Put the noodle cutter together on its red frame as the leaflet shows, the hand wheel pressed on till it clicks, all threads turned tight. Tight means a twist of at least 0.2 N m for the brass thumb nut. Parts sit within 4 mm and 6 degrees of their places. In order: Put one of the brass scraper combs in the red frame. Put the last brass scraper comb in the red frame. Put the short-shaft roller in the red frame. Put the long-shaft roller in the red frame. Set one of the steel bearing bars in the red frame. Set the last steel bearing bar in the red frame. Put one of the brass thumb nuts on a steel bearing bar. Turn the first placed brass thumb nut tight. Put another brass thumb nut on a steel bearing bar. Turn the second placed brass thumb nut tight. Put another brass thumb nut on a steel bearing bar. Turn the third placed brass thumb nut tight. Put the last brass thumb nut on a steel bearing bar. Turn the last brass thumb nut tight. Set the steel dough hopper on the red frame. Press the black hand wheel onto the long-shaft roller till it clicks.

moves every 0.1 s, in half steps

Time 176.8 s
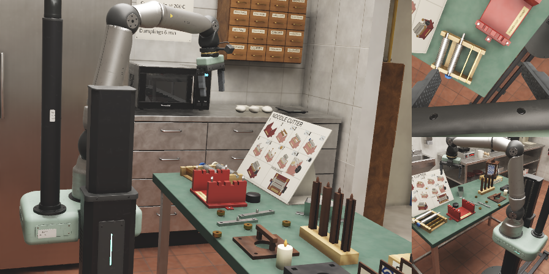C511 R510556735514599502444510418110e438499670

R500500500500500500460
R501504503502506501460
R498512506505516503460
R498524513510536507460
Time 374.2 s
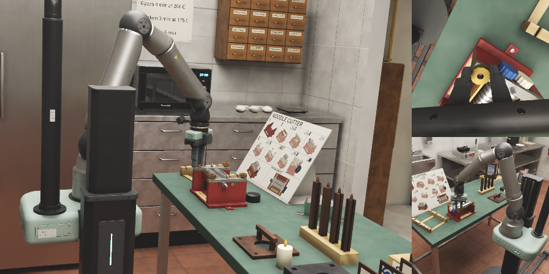C511 R501620723500600500560500580023e446502681

R498500499500564500500
R498500499500564500500
R499500497500564500500
R499500497500564500500
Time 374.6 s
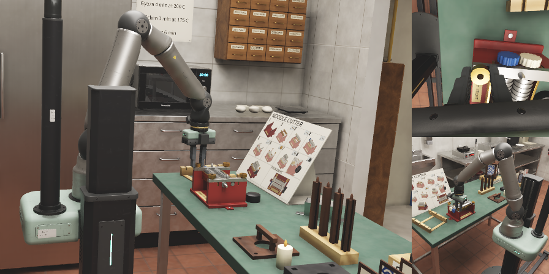C511 R501620723501600500590499544024e444502683

R499500497499564502500
R498500499499560502500
R498500499500538500500
hold
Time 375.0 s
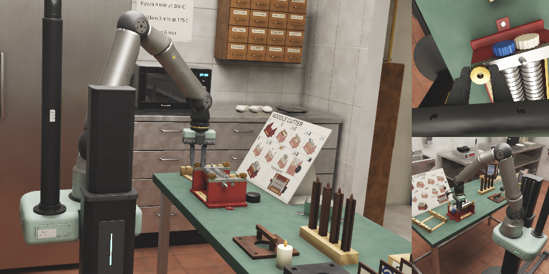C511 R501620723500600500599500512025e443503684

R500500500500504500500
hold
hold
R500500500500500500511
hold
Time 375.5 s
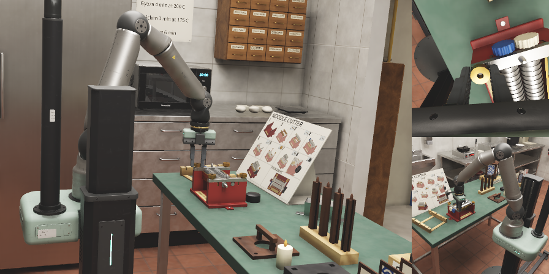C511 R501620723500600500599500510030e443503684

hold
hold
R500498500
R500486500
R501472498500498500500
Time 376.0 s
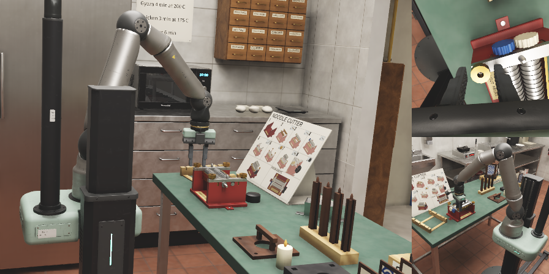C511 R501620723500600500599500510036e443502684

R511456495499486497500
R527448489498468496536
R546460479495444494500
R565480469492424490500
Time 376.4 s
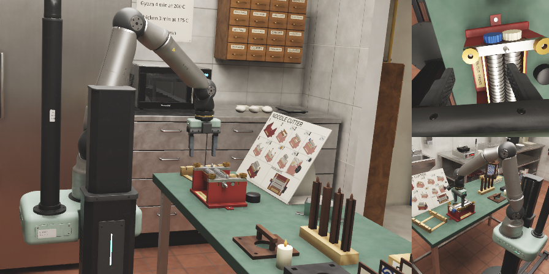C511 R506609720504600499594497535072e441501679

R574496466490416490500
R577506466487414491500e534510504
R577510466484412491500e537510503
R575510465482412490500e535510505
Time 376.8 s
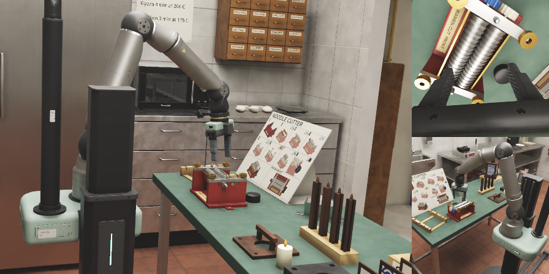C511 R521610713512599495559497581072e448503680

R574510466481414492500e535512505
R575512465478414492500e539514503
R577510466476414493500
R577510466475414495500
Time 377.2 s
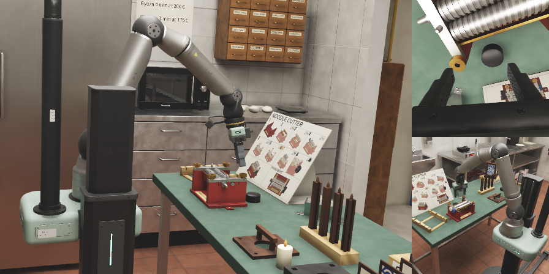C511 R540612705523597491488512599072e457506681

R577510466472416495500
R575510465469416496500
R574510466466418496500
R575510465465418498500
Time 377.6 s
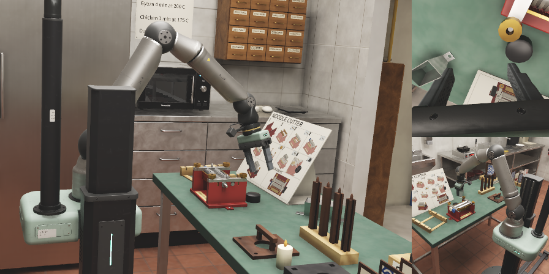C511 R557614697533593486433533566072e466510680

R576510467464418499500
R575510465462420498500
R575510465460422499500
R574508466458422500500e546526479
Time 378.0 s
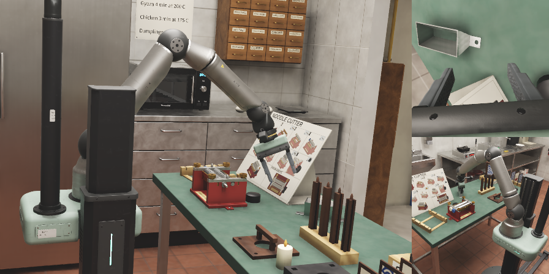C511 R574617689543589483410544504072e477515677

R576508467456422501500e546528476
R575510465453424501500
R574512466452426503500
R574512466450428502500
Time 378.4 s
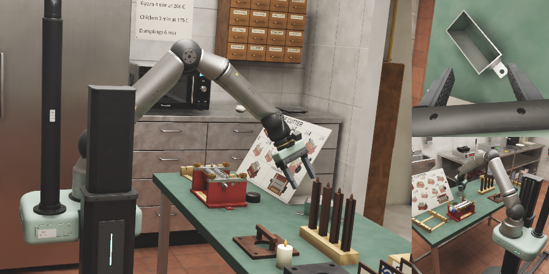C511 R591619682551583480427531439072e487522672

R572514467452432503500
R564518471453440504500
R545520480467458502500
R526520491483476500500
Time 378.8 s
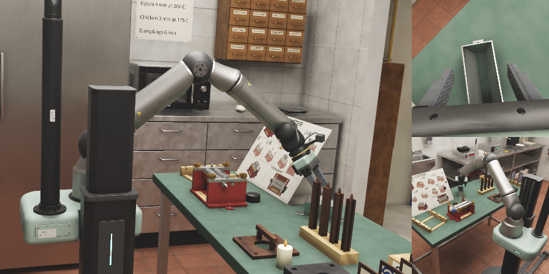C511 R605623675558578478461504408072e495530669

R511510495493490500500
R501504498497498501500
hold
hold
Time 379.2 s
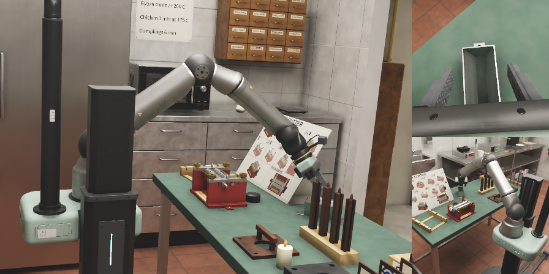C511 R606624675559578478465500406072e496531669

R502512501
R502524501
R501536503500498500500
R501540503
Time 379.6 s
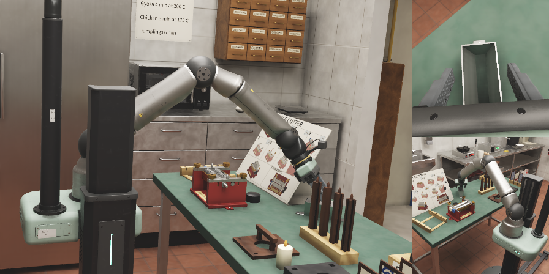C511 R606629675559578478465500406072e498534671

R500534500
R500520500
R499508502
hold
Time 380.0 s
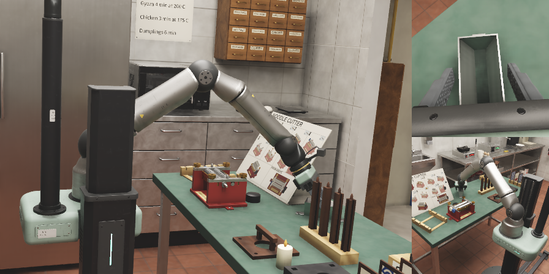C511 R606634675559578478466500406072e499536672

R500500500
R498500499501500498460
R500500500500500500460
R500500500500500500460
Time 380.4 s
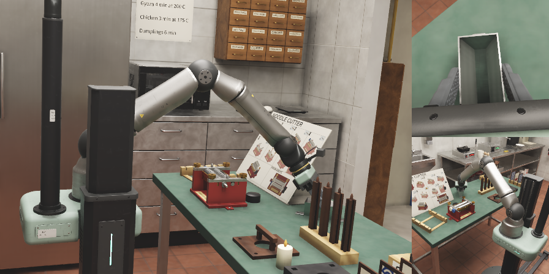C511 R606634675559577478466500406055e499536673

R501500498500500500490
R500500500500500500490
R500500500500500500490
hold
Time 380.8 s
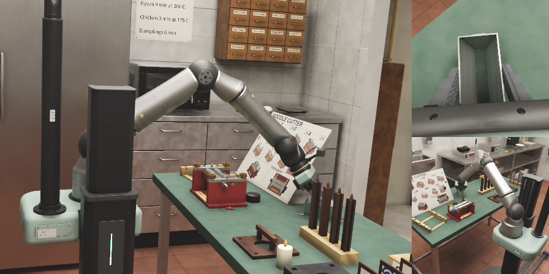C511 R606634675560577478466500406055e499536673

hold
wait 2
R500486500
R499470502502502501500
R491444503502506501500
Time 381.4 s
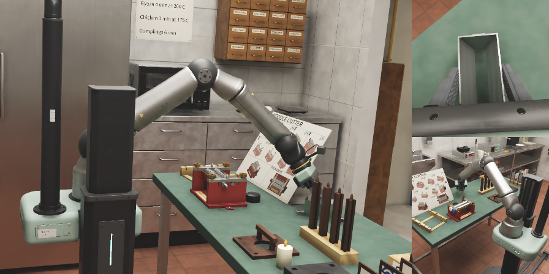C511 R606632675559577478465500406055e498534672

R477424508502508501500
R453420519502514504500
R432430524502522504500
R418448531502526504500e447454517
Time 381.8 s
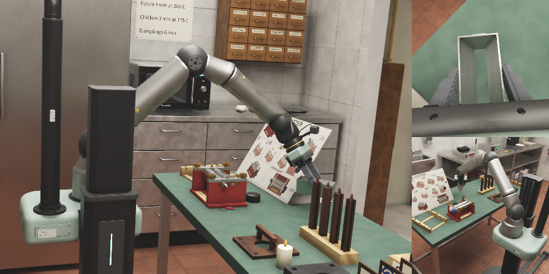C511 R599617678556579475457501410055e489524672

R408462534501528506500
R405472536501528506500
R403478538502528504500
R402478537501530503500
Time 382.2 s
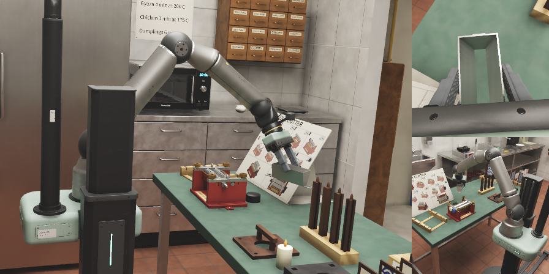C511 R578609686547581465439501420055e477515676

R402478537499530502500
R402478539499530502500
R402478537499530502500
R402480537497530501500
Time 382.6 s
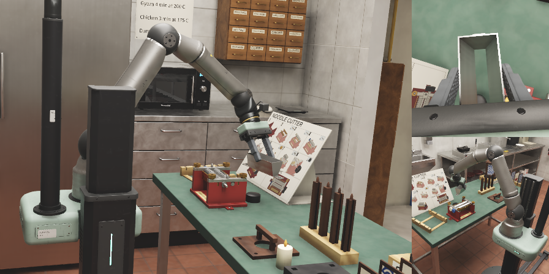C511 R557604694537581456423500436055e466510681

R402480537496530499500
R401484538494528498500
R402490537495528497500
R410504535495528497500e485498514
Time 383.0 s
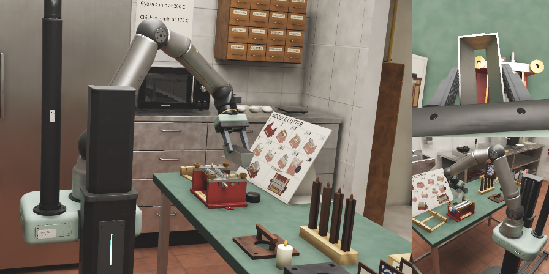C511 R532600703527579445410500456055e458507684

R422518531494524498500
R450528519496514499500
R476528510498506499500
R493516503
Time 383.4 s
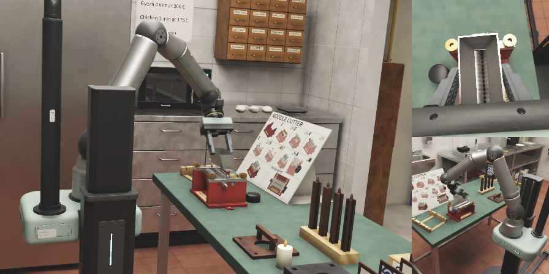C511 R521605708521577440406501467055e458508688

hold
hold
hold
R500500500
R501504498
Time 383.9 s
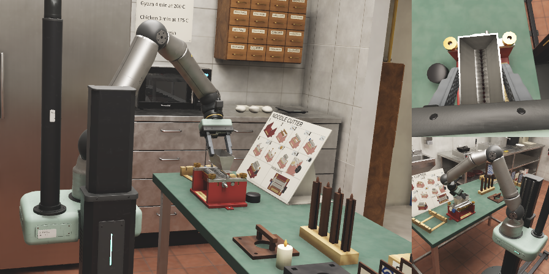C511 R521606708521577440406501467055e458509688

R501508498502502501500
R501510498
R500510500500500500500
R500510500
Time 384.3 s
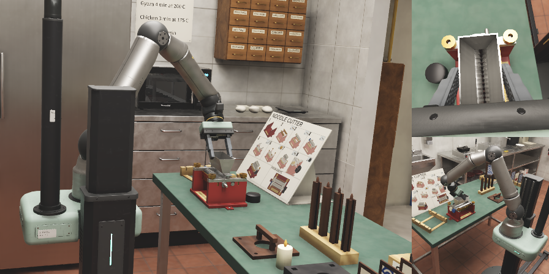C511 R521608708520578441405500468055e459509688

R500510500
R500512500
R500510500
R500508500
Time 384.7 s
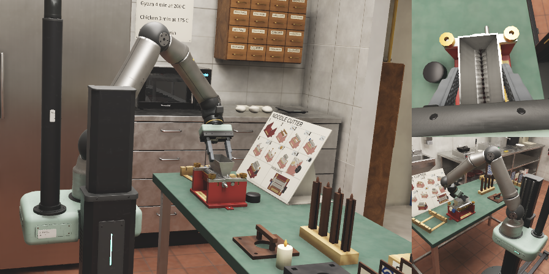C511 R521610708520578441405500468055e460510689

hold
hold
hold
R501502498502500501515
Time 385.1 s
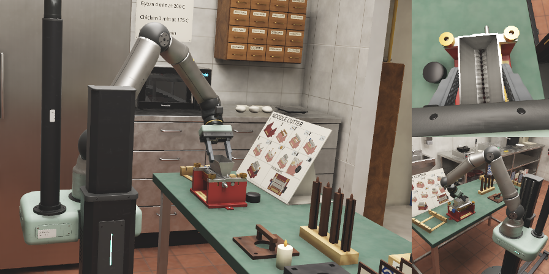C511 R521610708521577440405500468055e460510690

hold
R500500500
hold
R500492500
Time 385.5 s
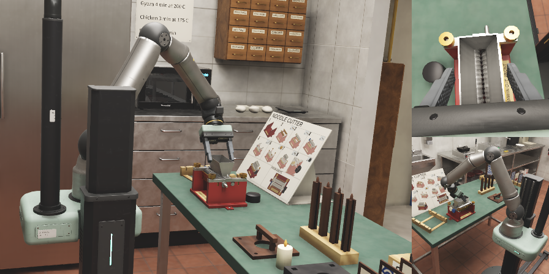C511 R521610708520578441405500468070e460510690

R500482500
R503466499
R507448500
R522446500
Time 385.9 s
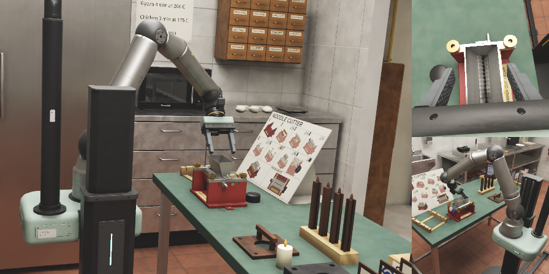C511 R522603708520578441405500468070e457508687

R543462501
R568490501502500501496
R583516499
R592532498
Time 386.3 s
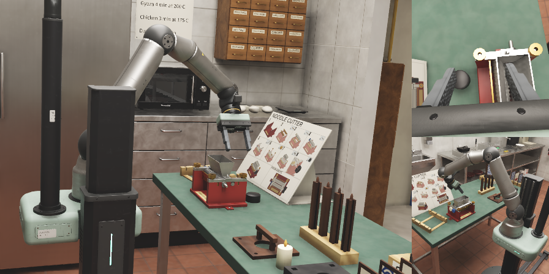C511 R535600708519579441405500468066e464512689

R590538499502498501500
R573548500e559542514
R546562500
R522570500501500498500
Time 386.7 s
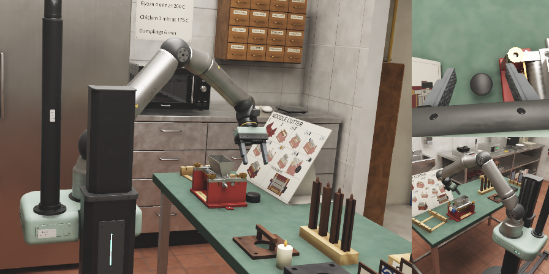C511 R551613707519579442405499468066e477521693

R506570502
R500568500
R500568500
R500558500
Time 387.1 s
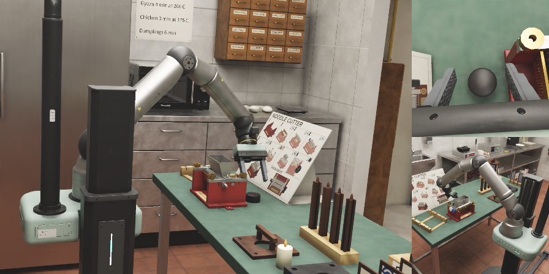C511 R552628707519579442405500468066e481527697

R500544500
R500524500
R500508500
hold
hold
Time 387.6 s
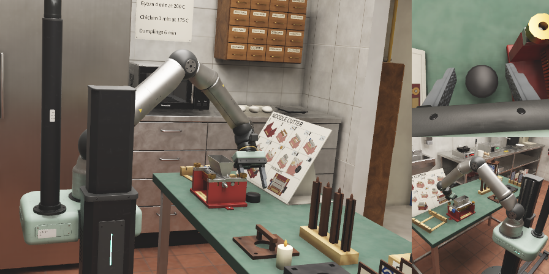C511 R552632707519579442405500468066e483530699

R499512502
R499524502
R499536502
R499542502498500499500
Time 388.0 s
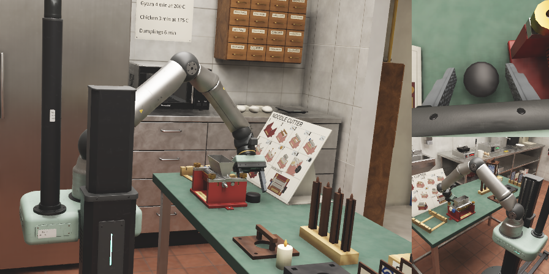C511 R552637708519579442405500468066e485532700

R501534503
R502520501e510510500
R500508500
hold
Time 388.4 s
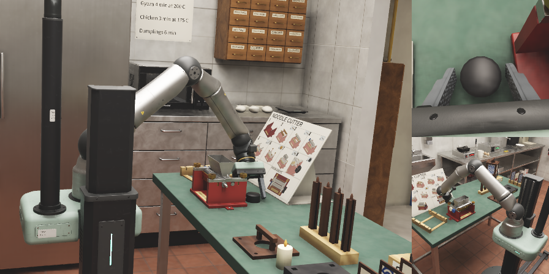C511 R552642708520579442405500468066e487535702

hold
R498500499500500500460
R500500500500500500460
R500500500500500500460
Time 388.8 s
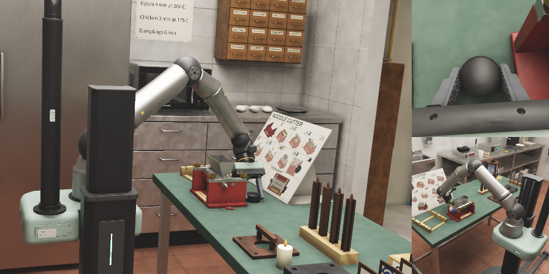C511 R552642708520579442405500468051e487535702

R500500500500500500490
R500500500500500500490
R500500500500500500490
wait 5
Re489500512
Re482500522
R500496500e480498522
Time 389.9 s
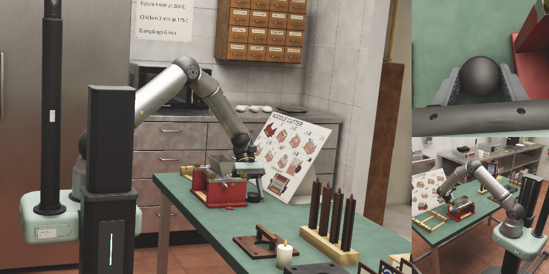C511 R552642708520579442405500468051e485535704

R500484500e480492515
R500466500502500501500e481480499
R501440498504500501500e483466479
R506422492509502504500e481454460
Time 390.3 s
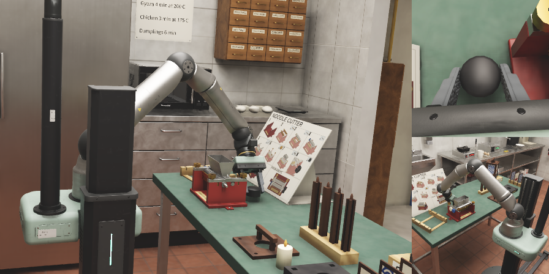C511 R552637708520580443405500468051e481531704

R510418482517502507500e485450444
R516430470526502511500
R524458451537504516500
R529484437548506521500
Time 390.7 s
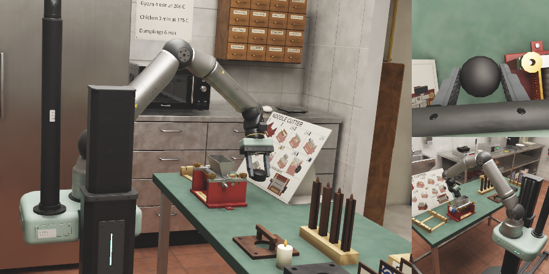C511 R555620701511591460405499470051e479521689

R526498428561508528500
R510500422569510533500
R488498426574510537500
R462496435576510538500
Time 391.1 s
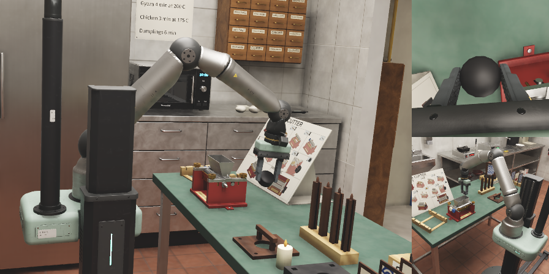C511 R558620687490600501404491473051e486520662

R434492447574510537500
R414492460568510535500
R401494475558508533500
R404504487548504529500
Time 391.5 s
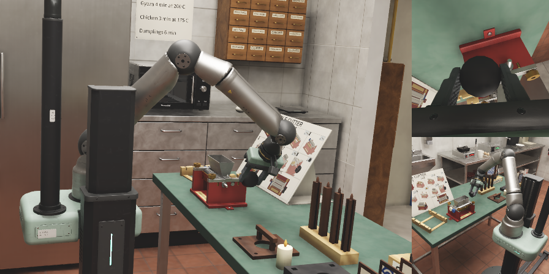C511 R542618676469580552406480473051e485521639

R421526501537502521500e507514468
R444542510524502514500e519518496
R469540513512502508500e520518509
R485528507
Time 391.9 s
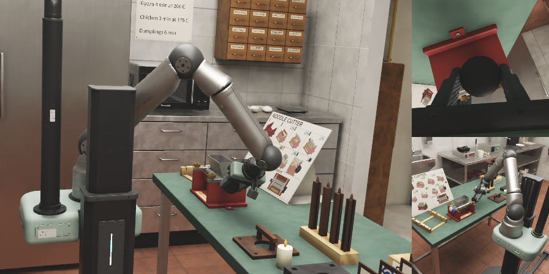C511 R527625677460559570408475469051e487525636

R495514504
hold
hold
hold
R498500503499498502500
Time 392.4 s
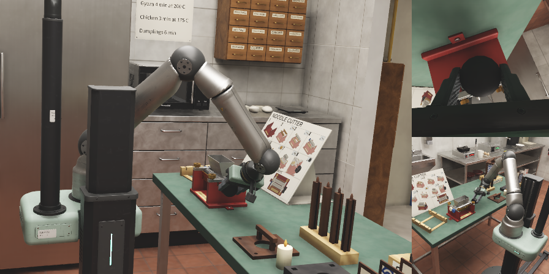C511 R526627677460559570408475470051e488525636

R497500508
R498500511
R496500509
R496500509
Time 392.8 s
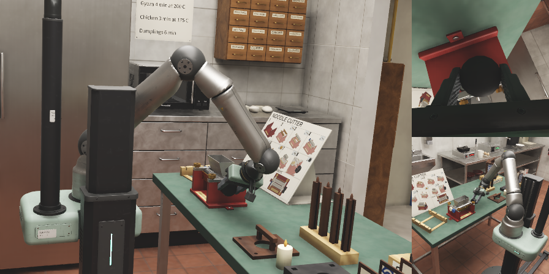C511 R525627679459560569409474469051e488525637

R498500511
R498500511
R496500509
R496500509
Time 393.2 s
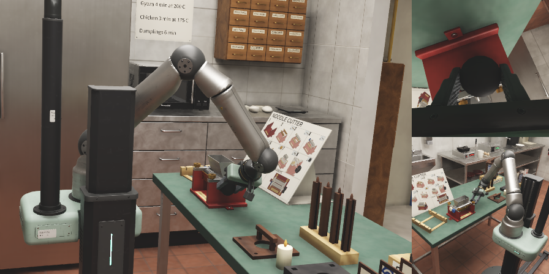C511 R525627681459560569409474469051e488525638

R496498512
R496498512
R495500511
R496500509
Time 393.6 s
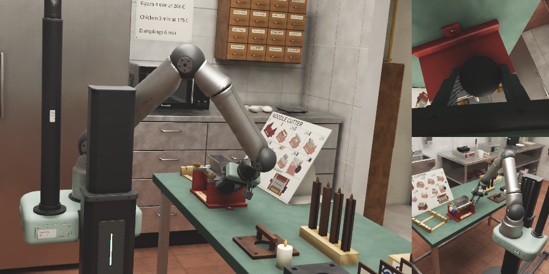C511 R524627684459560569409474469051e488524639

R498500511
R496500512
R496500512
hold
